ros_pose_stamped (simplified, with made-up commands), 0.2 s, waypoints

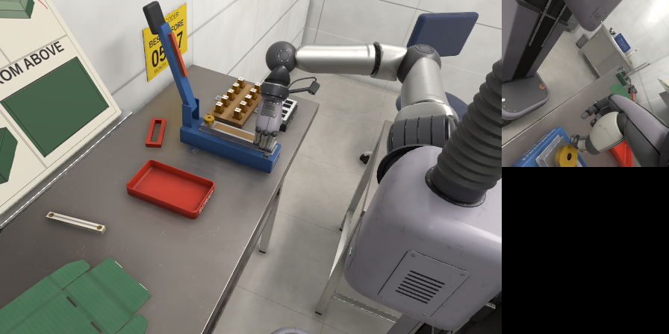R 349 -242 83, 0 0 -100, -17 99 0, 17, tips 10 20 104, 13 62 105, 6 37 62, -8 34 55. Base. Camera 187 395 645, 21 -69 -69, -92 -38 10
pose: {position: {x: 0.3488, y: -0.2421, z: 0.0828}, orientation: {x: 0.084, y: -0.996, z: -0.001, w: 0.000}}
gripper: {position: 0.0173}
thumb: {thumb_x: 0.0097, thumb_y: 0.0196, thumb_z: 0.1037}
index: {index_x: 0.0130, index_y: 0.0621, index_z: 0.1049}
middle: {middle_x: 0.0056, middle_y: 0.0367, middle_z: 0.0623}
ring: {ring_x: -0.0082, ring_y: 0.0339, ring_z: 0.0552}
base: {forward: 0.0000, left: 0.0000, turn_left: 0.000}

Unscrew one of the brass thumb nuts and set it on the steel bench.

pose: {position: {x: 0.3439, y: -0.2668, z: 0.0815}, orientation: {x: 0.082, y: -0.997, z: -0.001, w: 0.000}}
gripper: {position: 0.0193}
thumb: {thumb_x: 0.0137, thumb_y: 0.0166, thumb_z: 0.1047}
index: {index_x: 0.0130, index_y: 0.0617, index_z: 0.1049}
middle: {middle_x: 0.0056, middle_y: 0.0367, middle_z: 0.0624}
ring: {ring_x: -0.0082, ring_y: 0.0339, ring_z: 0.0553}
base: {forward: -0.0001, left: 0.0000, turn_left: 0.000}
